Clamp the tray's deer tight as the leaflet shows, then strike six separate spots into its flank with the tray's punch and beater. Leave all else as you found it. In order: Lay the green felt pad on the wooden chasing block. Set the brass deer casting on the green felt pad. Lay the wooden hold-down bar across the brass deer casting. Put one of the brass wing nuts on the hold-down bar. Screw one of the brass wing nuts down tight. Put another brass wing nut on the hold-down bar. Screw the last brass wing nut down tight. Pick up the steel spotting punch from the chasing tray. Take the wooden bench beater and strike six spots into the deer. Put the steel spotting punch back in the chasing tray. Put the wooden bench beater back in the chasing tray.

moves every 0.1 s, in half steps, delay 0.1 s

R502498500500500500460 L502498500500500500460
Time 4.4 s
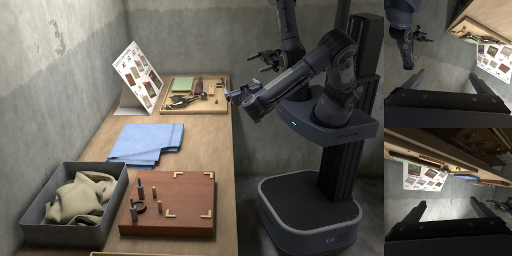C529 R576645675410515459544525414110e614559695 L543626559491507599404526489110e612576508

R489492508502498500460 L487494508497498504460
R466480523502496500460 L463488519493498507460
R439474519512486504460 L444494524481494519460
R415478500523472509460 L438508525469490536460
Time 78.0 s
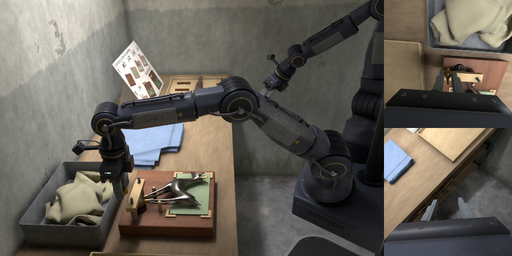C529 R569646569455585527569514570050e656550533 L448648426499600500509500600018e526583434

L514500500
L514500500
L514498500
L514498500
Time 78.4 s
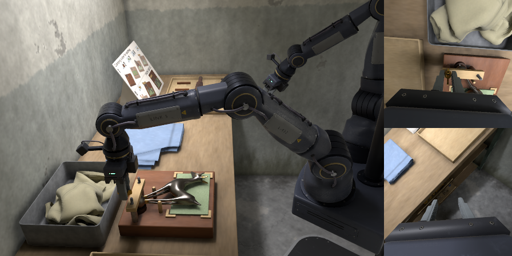C529 R569646569455585527569514570050e656550533 L450648425499600500509500600018e528580434

L514498500
L514500500500498500500
L514500500
L514498500
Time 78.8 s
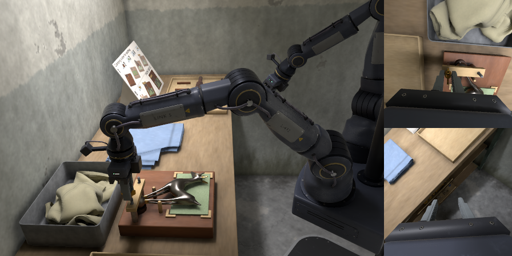C529 R569646569455585527569514570050e656550533 L453649425499600500509500600018e530578433

L508498499
L504500499
L502506500
L502508500
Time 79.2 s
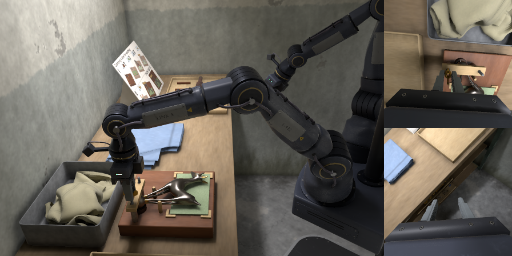C529 R569646569455585527569514570050e656550533 L454649425499600500509500600018e531577433

L502510500
L504508501
L504510499
L502508498
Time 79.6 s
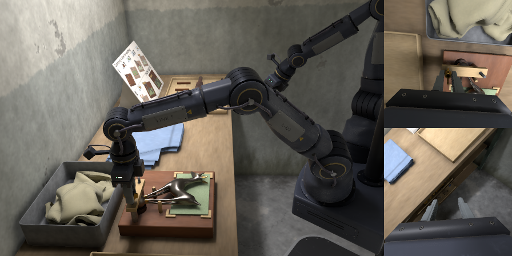C529 R569646569455585527569514570050e656550533 L454652425499600500509500600018e531577433

L502508498
L502510500
L504510501
L502498500500500500500
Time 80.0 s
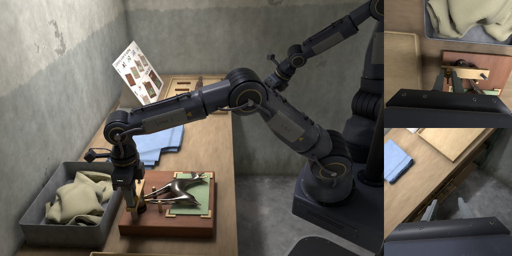C529 R569646569455585527569514570050e656550533 L453654425499600500509500600018e530578433

L502498498
hold
hold
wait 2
L503498496498546502500
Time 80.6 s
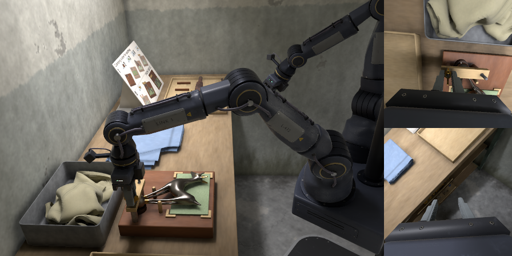C529 R569646569455585527569514570050e656550533 L453654425500600501509499600018e530578433

L503498496498590502500
L503498496498608500500
L503498496498608500500
L503498496498610502500
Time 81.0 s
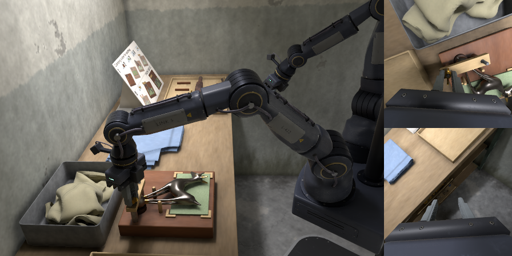C529 R569646569455585527569514570050e656550533 L453654425500600500566500575018e530578430

L503498496500600502500
L503496496500566500500
hold
L503496496498504500500
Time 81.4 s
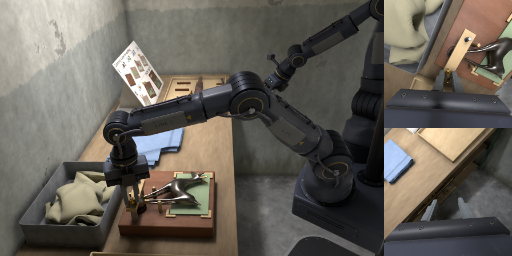C529 R569646569455585527569514570050e656550533 L453654425500600501596500526018e531579428

hold
L502498500500500500500
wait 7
L502498500500500500520
hold
hold
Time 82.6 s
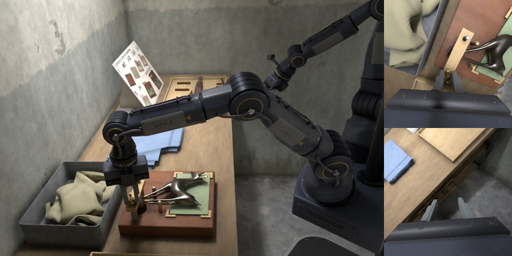C529 R569646569455585527569514571050e656550533 L453654425500600501597500526018e530579428

hold
hold
hold
hold
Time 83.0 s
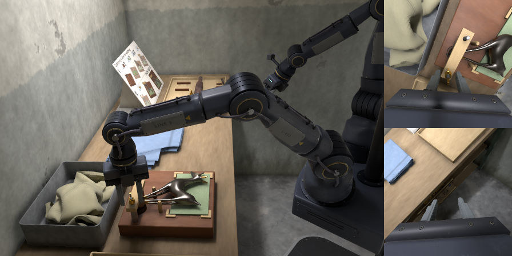C529 R569646569455585527569514571050e656550533 L453654425500600501597500526038e530579428

L500492486500496502500
L495482463498492502500
L486482456498490500500
L476492470500490500500
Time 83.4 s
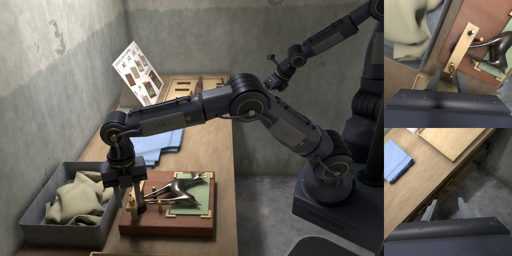C529 R569646569455585527569514571050e656550533 L451651419499600500595500530038e529581427

L472498484500488500500
L473498494500488500500
L474498514500488502500
L474498539500488502500
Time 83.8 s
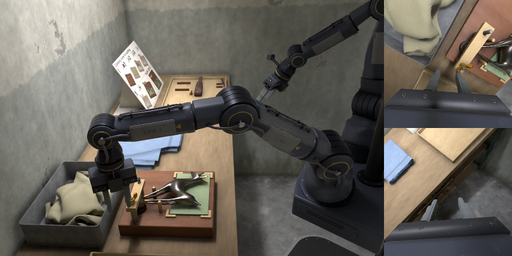C529 R569646569455585527569514571050e656550533 L445651419500600500592500540038e523588428

L485498548500490502500
L500498542500490500500
L518498529500488500500
L533498521500488500500
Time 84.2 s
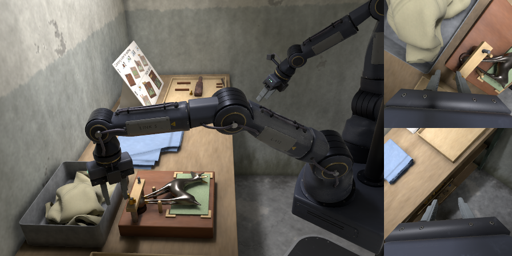C529 R569646569455585527569514570050e656550533 L444652426500600500589500546037e523588431

L540498506502488500500
L540498490502488500500
L535496469500488500500
L531498456500490498500
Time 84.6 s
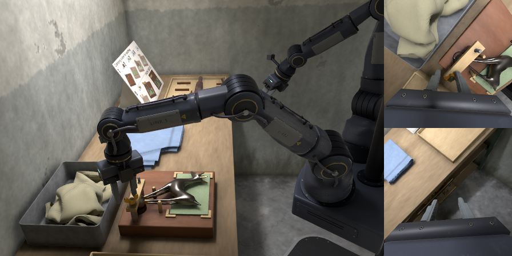C529 R569646569455585527570514570050e656550533 L451652425499600500585501553038e529580430

L517498452498490498500
L500498458498488500500
L482498473500488500500
L475498480500488500500
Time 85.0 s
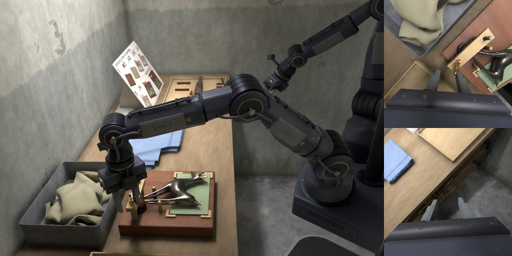C529 R569646569455585527569514570050e656550533 L451652417500600500580500560038e528581427

L470500500500490500500
L467498521498490502500
L472498536498488502500
L483498536500488502500
